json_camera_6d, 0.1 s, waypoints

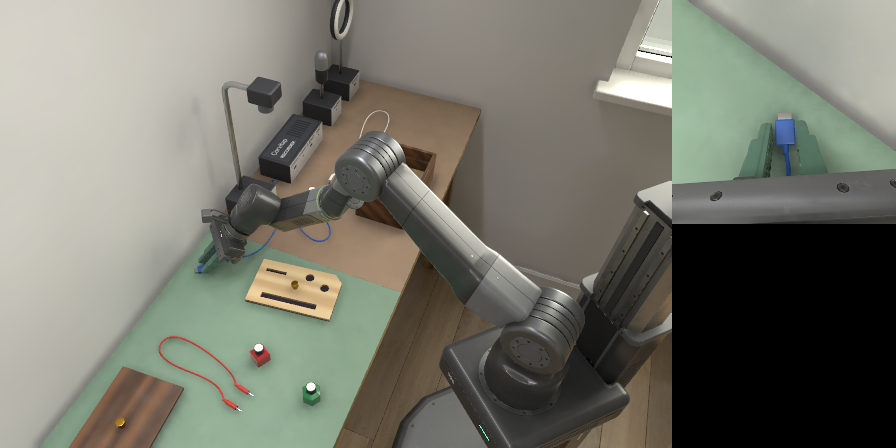R -320 98 1413, -63 64 43, -35 -73 58, 21. Base. Camera 1133, 0 -68 -74
{"arm": {"position": [-0.320, 0.098, 1.413], "rotation": [-0.691, -0.223, -0.687, -0.345, -0.734, 0.585], "gripper": 0.021}, "base": [0.000, 0.000, 0.000]}

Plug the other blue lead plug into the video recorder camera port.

{"arm": {"position": [-0.320, 0.100, 1.416], "rotation": [-0.702, -0.250, -0.667, -0.348, -0.697, 0.627], "gripper": 0.021}, "base": [0.000, 0.000, 0.000]}
